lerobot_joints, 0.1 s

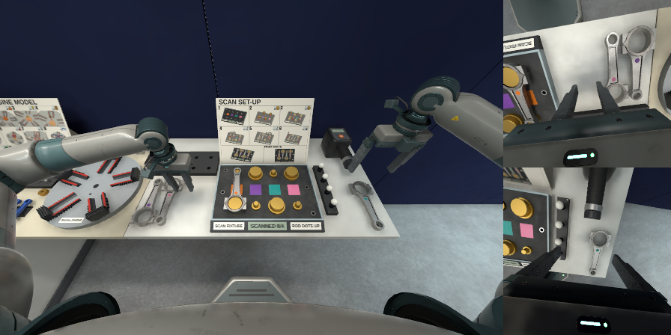R joints 62 67 -52 116 -94 105 -135, 505 -417 154, 0 0 -100, 0 -100 0, 128. L joints 73 54 -82 125 78 -91 70, 485 261 59, 0 0 -100, 0 100 0, 46. Torso joints 702. Base. Head 0 50. Camera 132 -1 603, 64 0 -77, 0 -100 0
{"right_j1.pos": 62.5, "right_j2.pos": 67.1, "right_j3.pos": -52.1, "right_j4.pos": 116.2, "right_j5.pos": -94.1, "right_j6.pos": 105.3, "right_j7.pos": -135.0, "right_grip.pos": 100, "left_j1.pos": 72.6, "left_j2.pos": 54.2, "left_j3.pos": -81.5, "left_j4.pos": 125.0, "left_j5.pos": 78.3, "left_j6.pos": -90.8, "left_j7.pos": 70.0, "left_grip.pos": 36, "t1.pos": 702.2, "forward.pos": 0.0, "left.pos": 0.0, "turn_left.pos": 0.0, "pan.pos": 0.1, "tilt.pos": 49.9}

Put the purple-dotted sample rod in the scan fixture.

{"right_j1.pos": 62.5, "right_j2.pos": 67.1, "right_j3.pos": -52.1, "right_j4.pos": 116.1, "right_j5.pos": -94.2, "right_j6.pos": 105.4, "right_j7.pos": -135.0, "right_grip.pos": 100, "left_j1.pos": 71.2, "left_j2.pos": 64.3, "left_j3.pos": -80.5, "left_j4.pos": 125.2, "left_j5.pos": 79.0, "left_j6.pos": -88.5, "left_j7.pos": 60.4, "left_grip.pos": 36, "t1.pos": 702.2, "forward.pos": 0.0, "left.pos": 0.1, "turn_left.pos": 0.0, "pan.pos": -0.1, "tilt.pos": 49.9}
